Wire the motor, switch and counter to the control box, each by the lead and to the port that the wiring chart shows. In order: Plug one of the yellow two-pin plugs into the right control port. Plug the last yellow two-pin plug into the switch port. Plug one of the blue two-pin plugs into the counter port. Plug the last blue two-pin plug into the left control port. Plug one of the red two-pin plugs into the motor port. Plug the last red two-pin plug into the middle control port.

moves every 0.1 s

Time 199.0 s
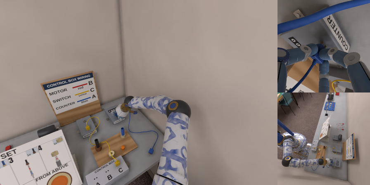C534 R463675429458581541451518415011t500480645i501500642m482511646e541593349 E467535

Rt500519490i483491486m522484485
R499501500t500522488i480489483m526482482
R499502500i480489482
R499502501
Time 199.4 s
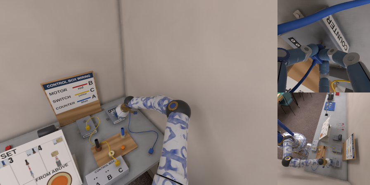C534 R463675428458581541451517415010t500481645i500499642m483511645e541593349 E467535

R499504501i481489483e501506502
R498507501
R498511501
R498512502
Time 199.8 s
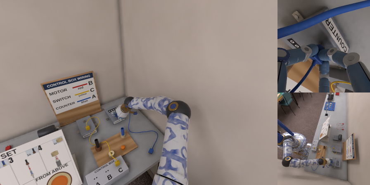C534 R463676429458581541450518415010t500481644i499499641m483511645e541594350 E467535

R498511502
Rt500519490i482490484m526484482
Ri484491486
Rt500520490m521483485
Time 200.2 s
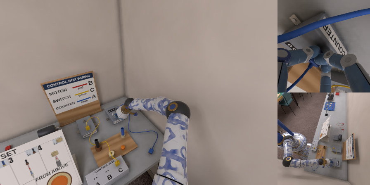C534 R464679429459581541450517415006t500487642i490494634m496507640e541595350 E467535

Rt500511495i495498497m509490493
Rt500506497i501502504m501495498
Rt500503498i504504507m499497500
R496499500t500501498i512509510m493500502
